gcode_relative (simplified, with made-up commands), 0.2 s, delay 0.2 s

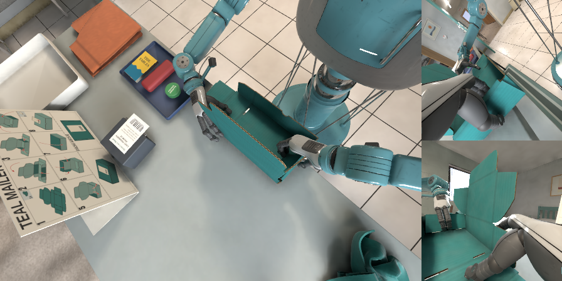R 487 -134 829, -15 76 -63, 76 49 41, 93, tips 28 -7 123, 21 95 126, 4 106 125. L 422 92 828, 19 -1 -98, -1 100 -2, 35, tips 15 -21 124, 21 -72 125, 4 -70 124. Base. Camera 621 91 1463, -10 -32 -94, -71 69 -15

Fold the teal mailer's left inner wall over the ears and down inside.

T1 G91 G1 X0.0 Y0.0 Z0.0 A0.0 B0.0 C0.0 S91.9
T1 M100 (thumb) -1.0 1.0 -0.2
T2 G91 G1 X0.3 Y3.5 Z-0.1 A0.0 B0.0 C0.0 S17.2
T2 M100 (index) 0.0 1.5 0.5
T2 M100 (middle) 0.0 1.4 0.2
